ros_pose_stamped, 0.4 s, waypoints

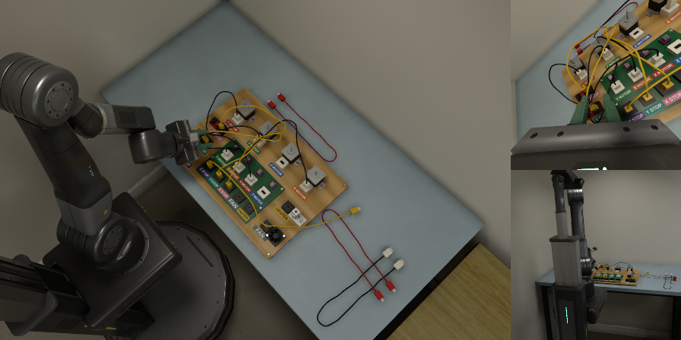R 431 57 108, 67 0 -75, -40 -85 -36, 27. Base. Camera 230 -498 1237, 20 32 -93, 74 -67 -7
pose: {position: {x: 0.4315, y: 0.0568, z: 0.1079}, orientation: {x: -0.897, y: 0.260, z: -0.342, w: 0.100}}
gripper: {position: 0.0269}
base: {forward: 0.0000, left: 0.0000, turn_left: 0.000}

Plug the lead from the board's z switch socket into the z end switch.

pose: {position: {x: 0.4503, y: 0.0017, z: 0.1287}, orientation: {x: -0.803, y: 0.471, z: -0.333, w: 0.151}}
base: {forward: 0.0001, left: 0.0000, turn_left: 0.000}
